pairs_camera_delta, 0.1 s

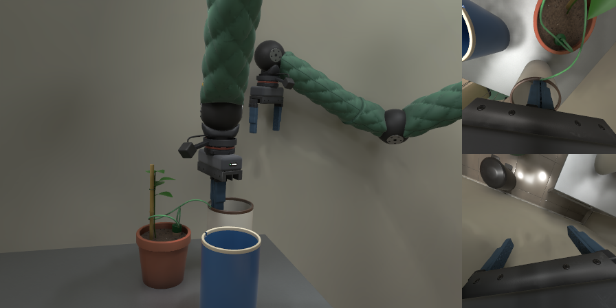R 102 -78 1095, -4 98 18, -64 11 -76, 110. L -29 116 779, -4 98 17, -51 -17 84, 1. Camera 1248, 5 -98 -18

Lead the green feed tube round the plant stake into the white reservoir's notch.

R: position x=+0 y=+0 z=+0 rotation rx=+0.0 ry=+0.0 rz=+0.1 | L: position x=+0 y=+1 z=+1 rotation rx=+0.0 ry=-0.7 rz=-0.2 grip=-1
